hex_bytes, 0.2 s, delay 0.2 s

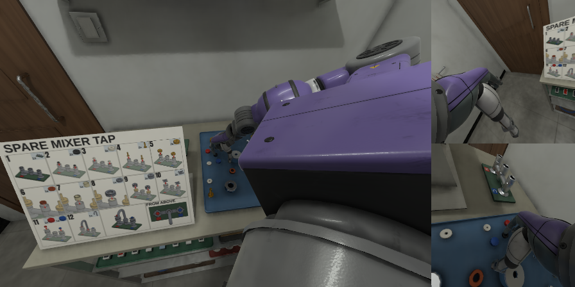R 25 455 416, 10 99 -9, -75 13 65, 47, tips 15 4 124, 15 90 124, 7 43 74, -10 40 66. L -424 166 -171, 0 100 0, 86 0 -51, 96, tips 15 12 123, 21 -106 124, 4 -106 125, -13 -107 122. Base. Head -60 43. Camera 485, 0 68 74, 100 0 0

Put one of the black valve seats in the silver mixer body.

7D97E77B6800800800823800800800800800800800800800800800800800800800800800800000800800800800800800800800800800800800800800800800800
